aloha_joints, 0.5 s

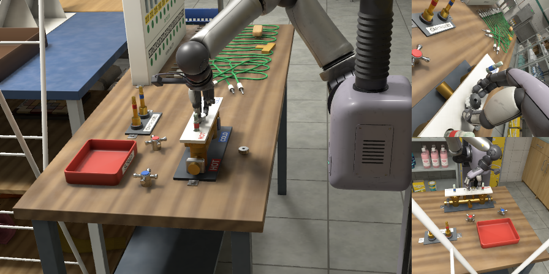R joints 149 19 43 106 -59 -96 146, 424 -124 914, 0 0 -100, -2 -100 0, 32, tips 13 17 104, 20 62 106, 5 62 106, -8 34 55. Torso joints 595. Base. Camera 168 1147 1495, 17 -88 -44, -99 -16 -6
[2.601, 0.329, 0.753, 1.858, -1.027, -1.680, 2.546, 0.39, 0.013, 0.017, 0.104, 0.020, 0.062, 0.106, 0.005, 0.062, 0.106, -0.008, 0.034, 0.055, 0.595, 0.000, 0.000, 0.000]

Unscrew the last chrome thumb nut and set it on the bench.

[2.632, 0.034, 0.416, 1.597, -0.501, -1.698, 2.765, 0.09, 0.013, 0.024, 0.104, 0.020, 0.052, 0.105, 0.005, 0.053, 0.105, -0.008, 0.034, 0.055, 0.595, 0.000, 0.000, 0.000]
